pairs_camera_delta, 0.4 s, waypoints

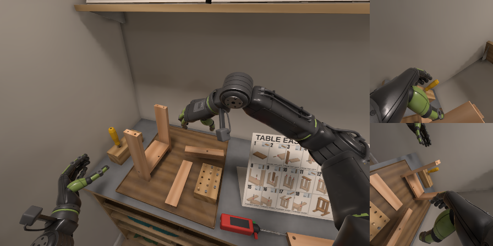R 48 14 532, 18 43 88, -96 -10 24, 78, tips 15 0 124, 21 94 125, 4 93 125, -13 93 122, -28 95 107. L -301 134 493, 45 -55 71, 90 26 -36, 84, tips 15 3 125, 21 -96 126, 4 -96 125, -12 -97 122, -28 -98 106. Base. Head -13 38. Camera 633, 0 -79 -61

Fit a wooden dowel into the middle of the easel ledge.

R: position x=+1 y=+0 z=+1 grip=+1 thumb thumb_x=+0 thumb_y=-1 thumb_z=+0 index index_x=+0 index_y=+0 index_z=+0 middle middle_x=+0 middle_y=+0 middle_z=+0 ring ring_x=+0 ring_y=+0 ring_z=+0 little little_x=+0 little_y=+0 little_z=+0 | L: position x=+85 y=-25 z=+14 rotation rx=-0.1 ry=-1.4 rz=-0.5 grip=+1 thumb thumb_x=+0 thumb_y=+0 thumb_z=+0 index index_x=+0 index_y=+0 index_z=+0 ring ring_x=+0 ring_y=+0 ring_z=+0 little little_x=+1 little_y=+0 little_z=+0 | base forward=+0 left=+0 turn_left=+0.0
